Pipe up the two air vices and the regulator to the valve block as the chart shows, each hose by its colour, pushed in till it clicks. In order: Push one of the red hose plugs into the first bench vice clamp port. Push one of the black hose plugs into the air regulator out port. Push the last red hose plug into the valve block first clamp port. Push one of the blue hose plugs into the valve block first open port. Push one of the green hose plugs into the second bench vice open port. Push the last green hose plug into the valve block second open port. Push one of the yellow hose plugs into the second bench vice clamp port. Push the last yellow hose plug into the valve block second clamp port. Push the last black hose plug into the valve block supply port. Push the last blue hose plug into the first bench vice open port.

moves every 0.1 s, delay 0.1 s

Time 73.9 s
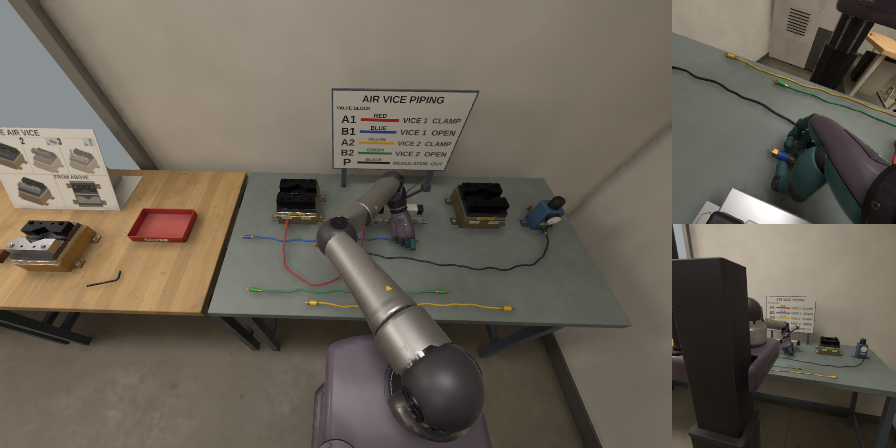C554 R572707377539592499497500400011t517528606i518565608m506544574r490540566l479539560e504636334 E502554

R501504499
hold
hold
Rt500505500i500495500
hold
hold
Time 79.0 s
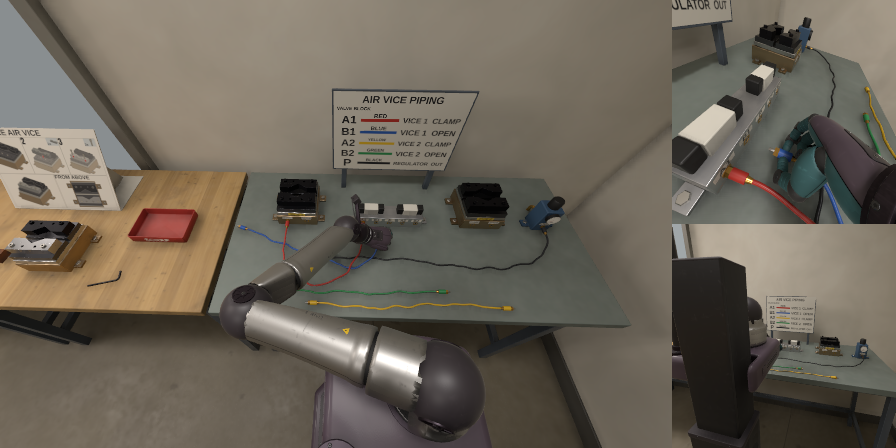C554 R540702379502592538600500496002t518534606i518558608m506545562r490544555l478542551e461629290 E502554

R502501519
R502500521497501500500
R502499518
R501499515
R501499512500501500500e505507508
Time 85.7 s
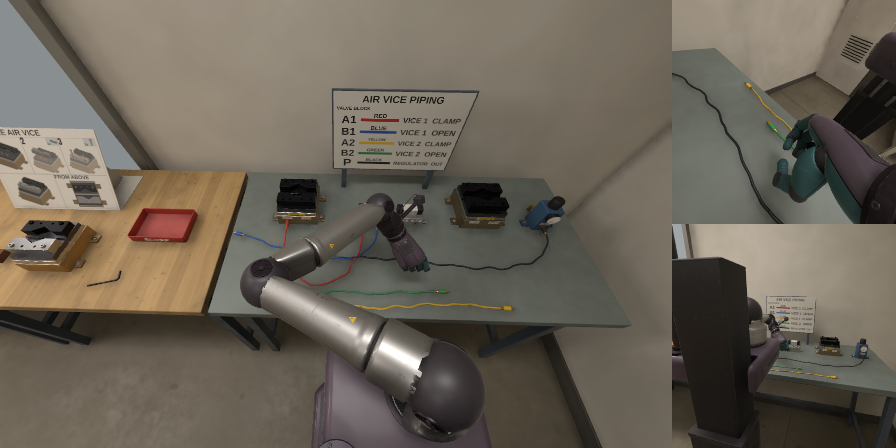C554 R568685343536592515537500407006t517532606i518562608m507544574r490540566l479539559e469628305 E502554

R528508463500524500500e518507524
R525510467500521500500
R520514473500517500500
R516516479500513500500
R510513487
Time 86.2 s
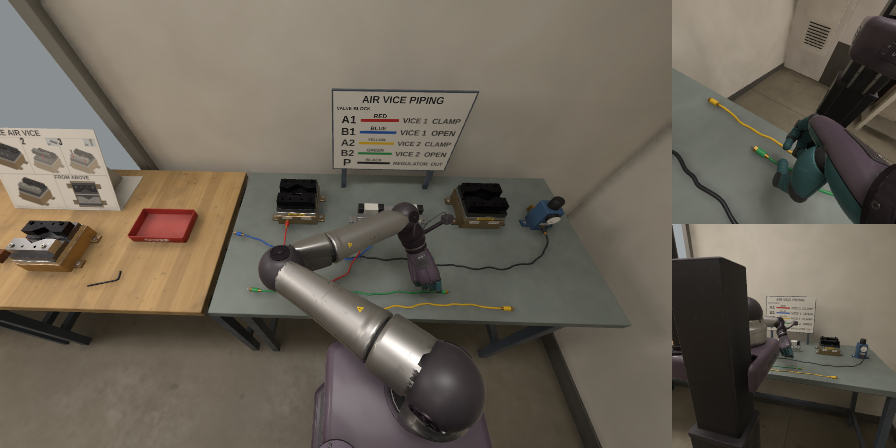C554 R577690331539592505512500401006t517532606i518562608m507544574r490540566l479539559e475630312 E502554

R505507493500504501500
hold
hold
hold
R507506499500502500500t500496501i499504500
R513513499500504500500
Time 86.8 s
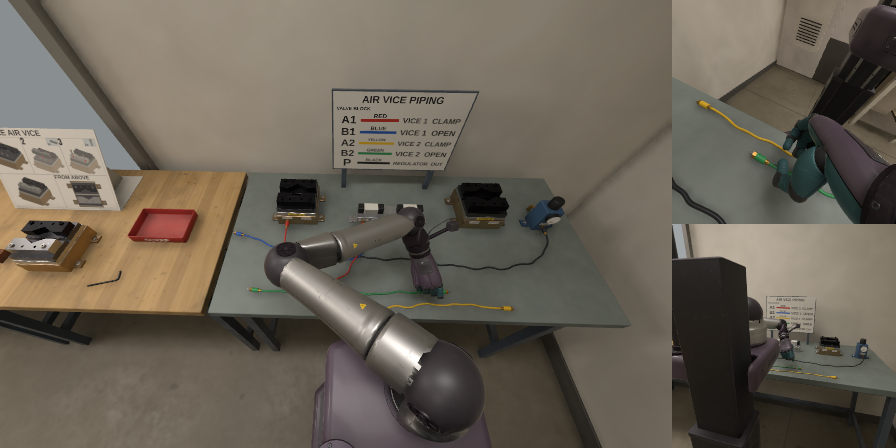C554 R578692329539592503507500400006t517532606i518562608m507544574r490540566l479539559e477631315 E502554

R518520499500506500500
R519523499500507500500
R518524499500507500500e520516515
R516524498500506500500
R513522498500504500500
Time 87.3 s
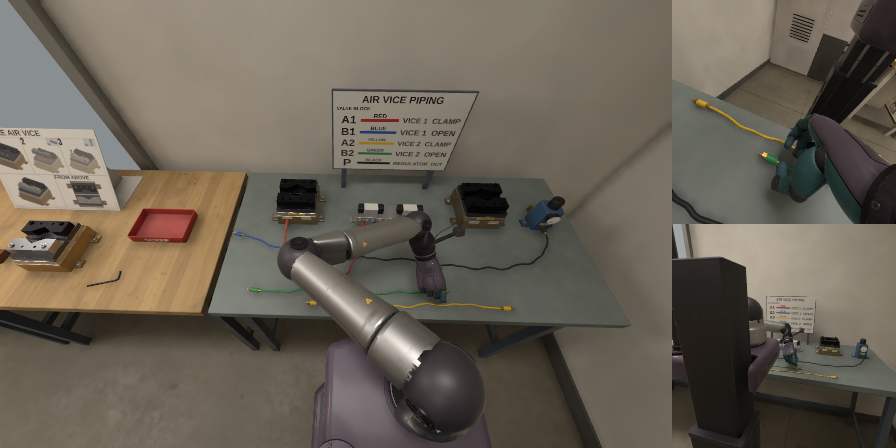C554 R585700329539592499498500400012t517528607i517566608m507544574r490540566l479539559e485636321 E502554

R509520499501503500500
R507516499
R504513500
R503508499
hold
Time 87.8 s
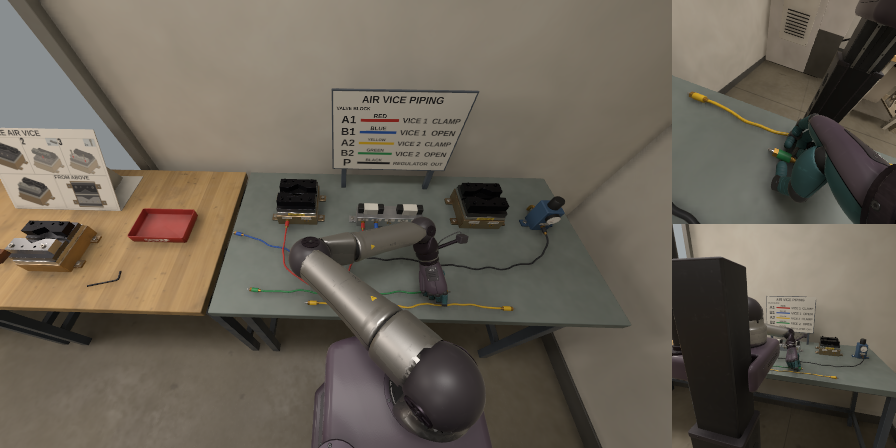C554 R587707329539592498495500400012t517528607i517566608m507544574r490540566l479539559e488639323 E502554

hold
Rt501505500i501495500
hold
Ri500495500
Ri500495500
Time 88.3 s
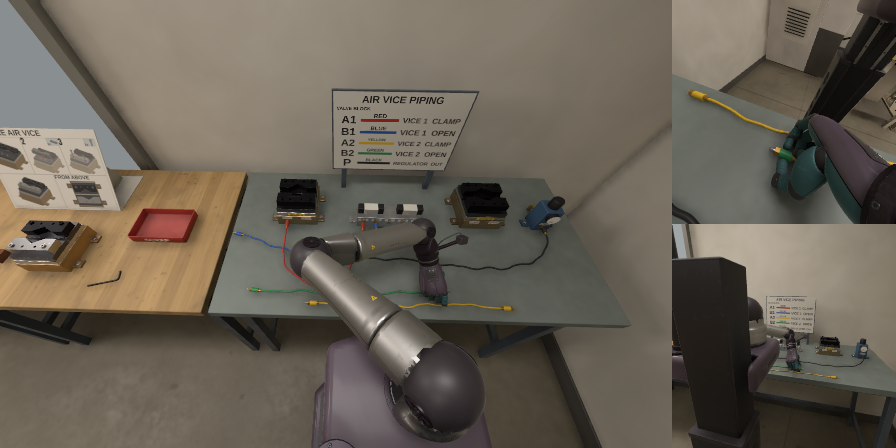C554 R588708329539592498495501400005t518532606i518561608m507544574r490540566l479539559e488639323 E502554

Ri500495500
hold
Rt500504497i501495497m500500499r500500499
Rt501511493i502490493m500500497r500500497l500500498
R501500500t501517490i503485490l501500497
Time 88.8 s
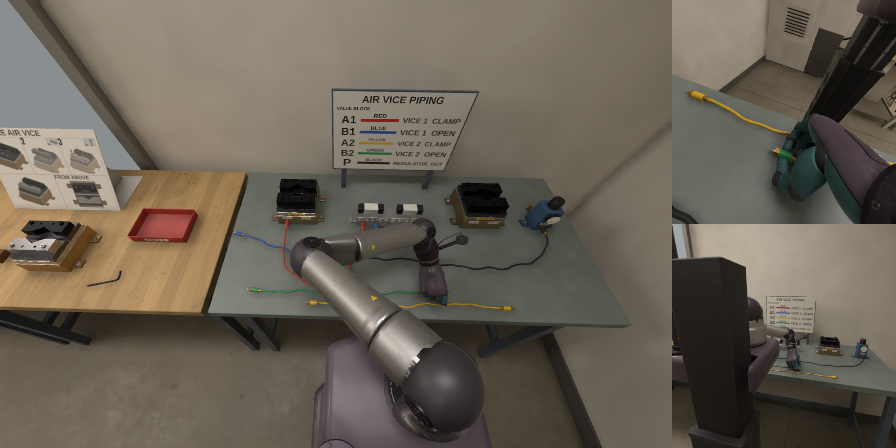C554 R588708329539592498495500400003t518533606i518558607m507544574r490540565l479539559e488639324 E502554

R502493499500499500500t501513493i502487493m500500497r500500497
R504485499500497500500t501510496i502490496m500500497r500500497l501501498
R511477500500493500500t501506498i499493498m500500497r500500497l501500498e498495500
R519471500500490500500m500500497r500500497l500500498
R530469501500486500500m500500497r500500497l500500498
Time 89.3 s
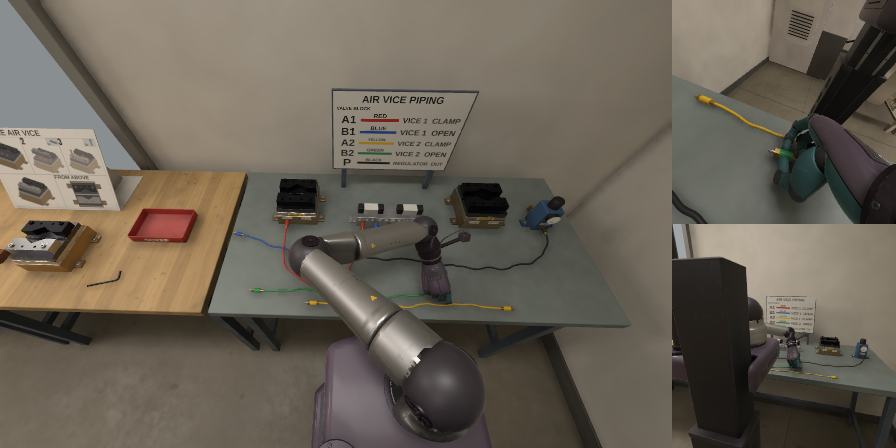C554 R590702329539592501501500400002t518534606i519557608m507544568r490540560l479540555e488638324 E502554

R540468501500483500500i501493496m500500497l500500498
R550470503500479500500m500500497r500501497l500501498e517493515
R556473504500477500500t501508496i502492495m500500497l500501498e522493518
R557477506500476500500e525494519
R556480508500476499500t501510495i502490494m500501498r499501499l500501499e526492519
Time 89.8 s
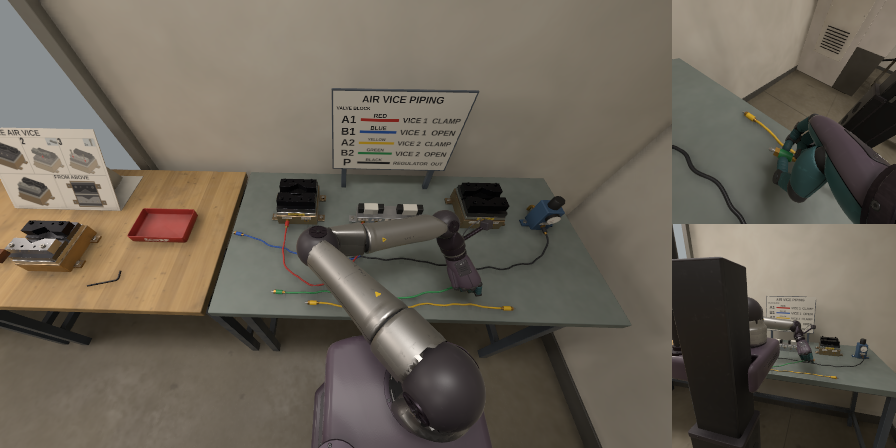C554 R609691331537592511528501404002t518534606i519557608m507544564r491541557l479541552e495634330 E502554

R551483512500475499500t501512494i502488493e527490518
R547486516500475499500t501513493i502487492r499502499e526488517
R541490521500475499500t502515492i503486491e524487515
R537493524500475499500t502517491i503484490e524486514
R532495528501475499500e524483513
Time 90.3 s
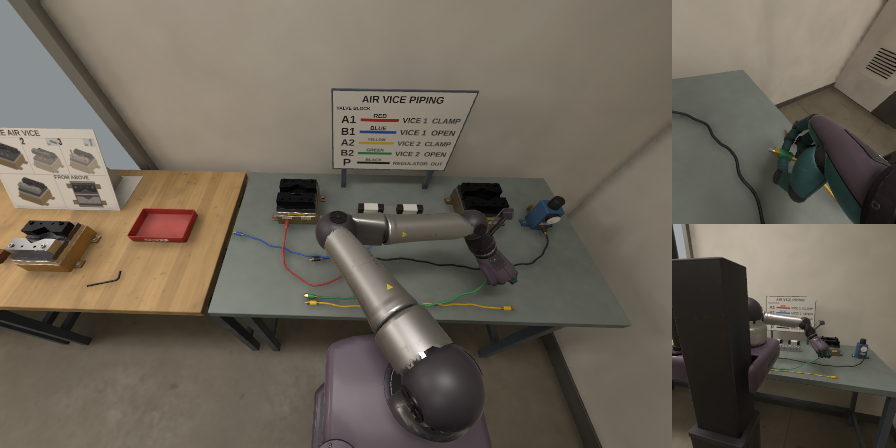C554 R627686338531592522558500419001t518535606i519557607m507545563r490543556l478542551e505629337 E502554

R529497530501475499500t503518490i503483490e523482512
R526499533501475500500e522482511
R523501536500475500500e523483510
R520503537501476500500e526480510
R519506538501476499500e525482509
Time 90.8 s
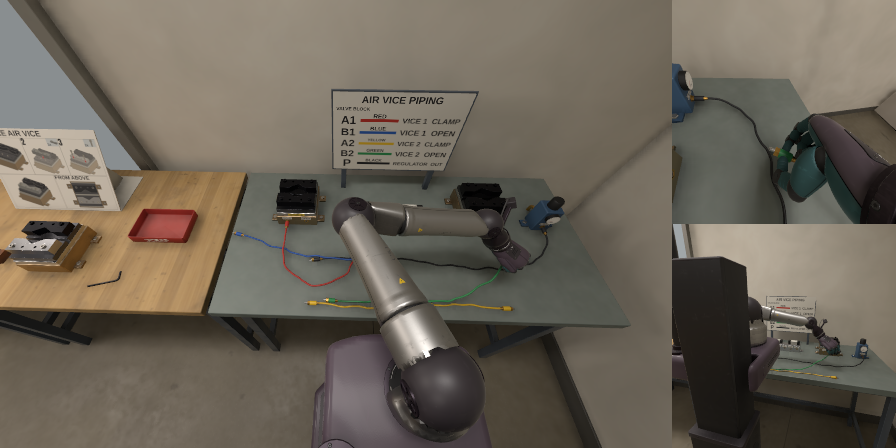C554 R636686350523592531580500440001t519535606i519557608m507545563r490543556l478542551e513624340 E502554

R518508537501475499500
R516511536501475499500e529489508
R515515535501476500500
R514520532500477500500
R512524528500478500500
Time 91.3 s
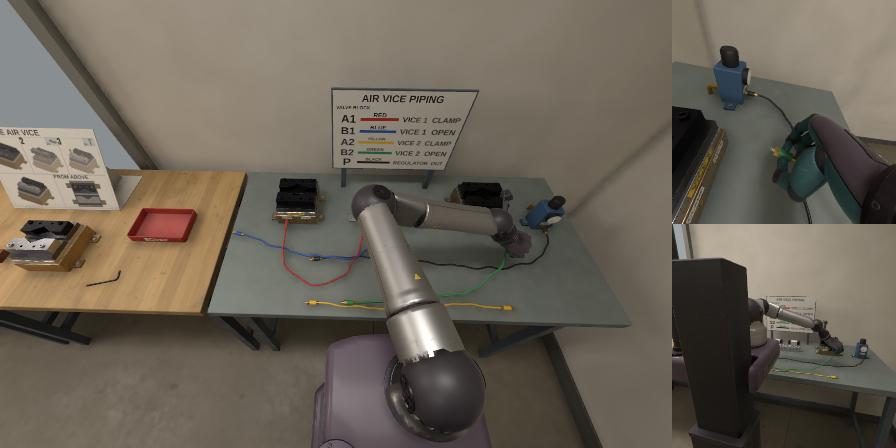C554 R643690366510592537596500473001t519535606i519557608m507545563r490543556l478542551e526617344 E502554

R509527523500480500500e521525502
R506528517501484500500
R503527512501487500500
R501520507
Rt501514493i503487492
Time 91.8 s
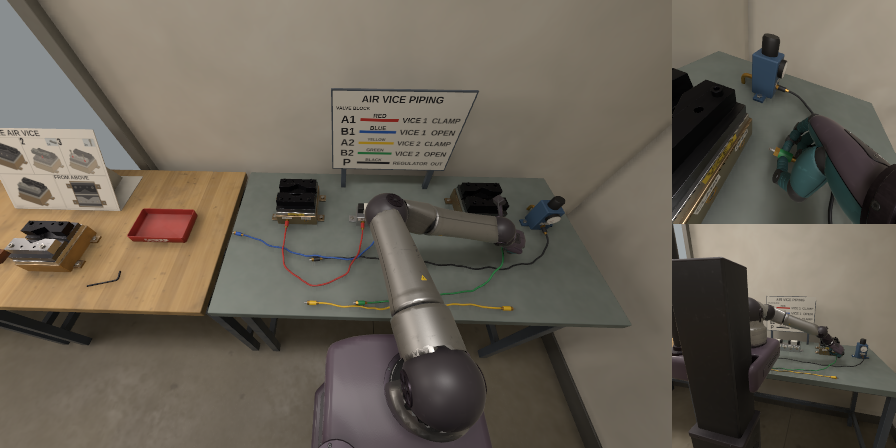C554 R645701374502592539600500495001t519535606i519557608m507545563r490543556l478542551e533627344 E502554

Rt501509496i502491495m500501499r500501499l500501499
Rt501508497i502492496m500500499
hold
Rl500499500
hold
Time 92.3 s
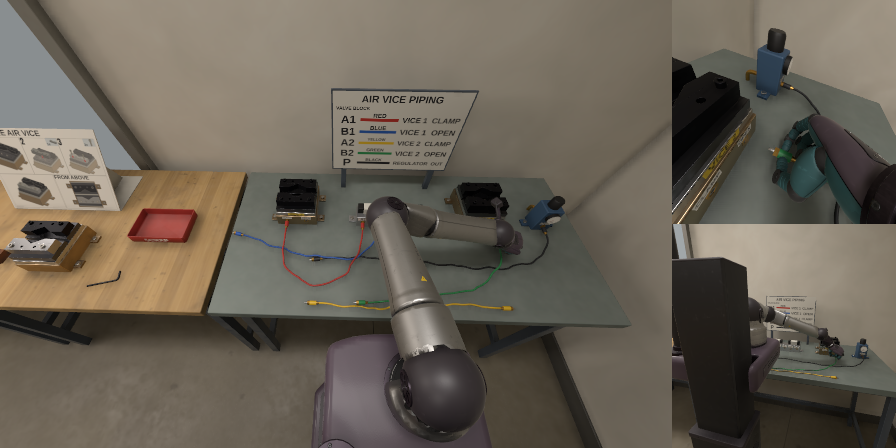C554 R645702374502592539600500496002t519534607i520557608m507545562r490543555l478543550e533628344 E502554

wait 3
R499499500
hold
hold
R500499499
hold
hold
R501500506498500500500
R502501513495500500500
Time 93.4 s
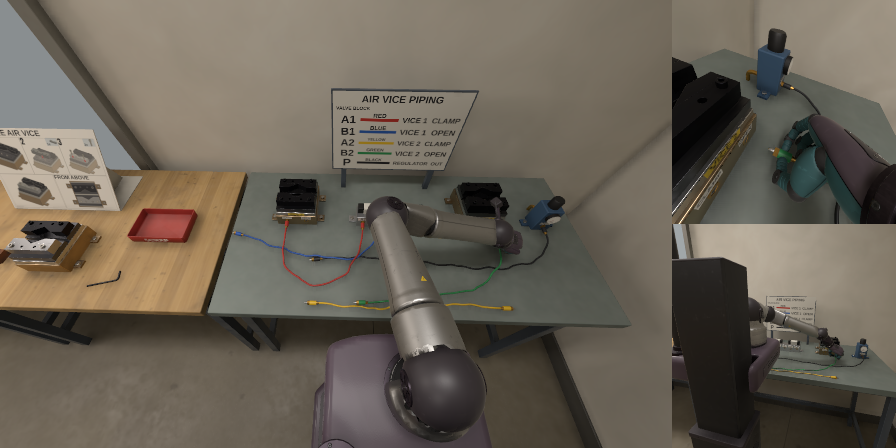C554 R645702374502592539600500496002t519534607i520557608m507545562r490544555l478542550e533628344 E502554

R502501519
R502500522e507497501
R501499519e504502500
R500499516e503502500
R500499512500502500500
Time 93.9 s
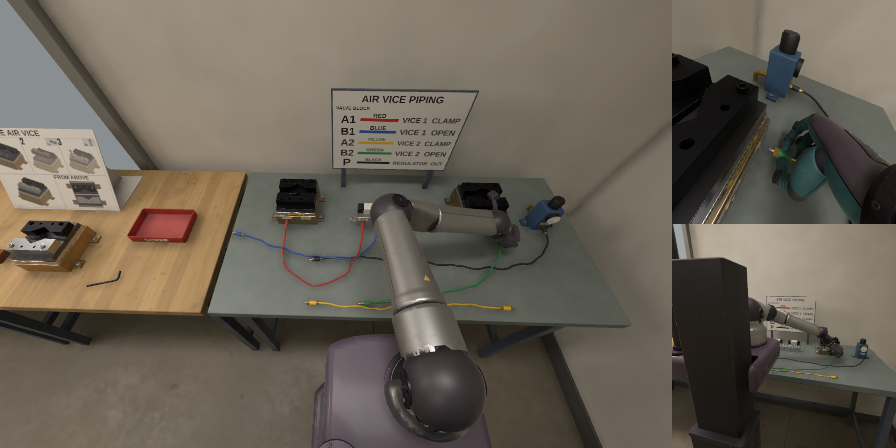C554 R645702382501594535600500496002t519534607i520557608m507545562r490544555l478542550e535626345 E502554

R499500509500503500500
R499499506500503500500
hold
Rt502511495i501490494m500500501r500500501
Rt502513493i501488492
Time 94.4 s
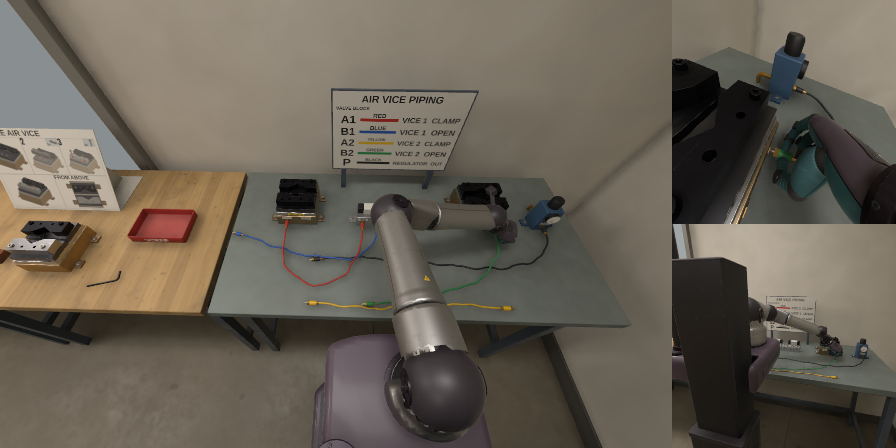C554 R645703384503594535600500493002t518534607i520557608m507545562r490544555l478542550e535626345 E502554

Rt503515492i502486491
Rt502516491i501484489
Rt503517490i501482487
Rt503518489i503483488
R500499501i504483489
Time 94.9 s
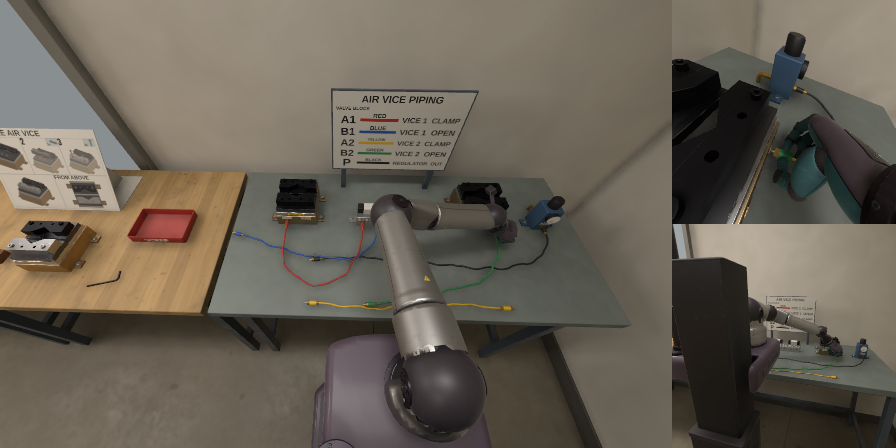C554 R645703385503594534600500493001t518534606i519557608m507545563r490543556l478542550e535626345 E502554

Rt503520488i504482487
R500499502500501500500t504524484i505478483
R499499504501503500500t505525483
R499499507501505500500i506477482
R498499509502507499500
